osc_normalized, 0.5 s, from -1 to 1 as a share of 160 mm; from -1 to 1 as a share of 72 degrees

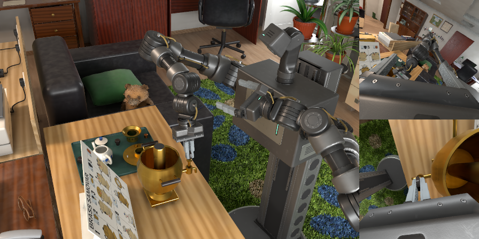R 413 -87 173, 5 25 -97, 98 -19 1, 7. L 362 60 503, 25 -97 -7, -93 -26 28, 110. Base. Camera 1052 829 1094, -45 -70 -56, -84 54 1

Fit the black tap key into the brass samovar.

[0.001, 0.003, -0.033, 0.000, 0.000, 0.000, 0.99, 0.000, 0.000, 0.000, 0.000, 0.000, 0.000, -1.00, 0.000, 0.000, 0.000]
